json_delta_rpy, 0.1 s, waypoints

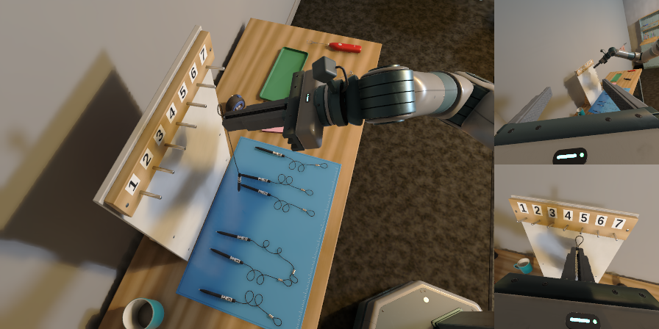R 482 -718 459, 77 -47 -43, -55 -84 -6, 6. L 608 106 663, 6 -100 -7, -96 -4 -27, 128. Camera 551 -406 929, -12 -42 -90, -93 37 -5

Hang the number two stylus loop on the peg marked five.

{"right": {"position": {"x": 2.3, "y": -4.8, "z": 1.7}, "rotation": {"roll": -4.7, "pitch": -2.2, "yaw": 0.0}, "grip": 0.00}, "left": {"position": {"x": 0.5, "y": 0.3, "z": -0.3}, "rotation": {"roll": 0.0, "pitch": -0.1, "yaw": 0.0}}}
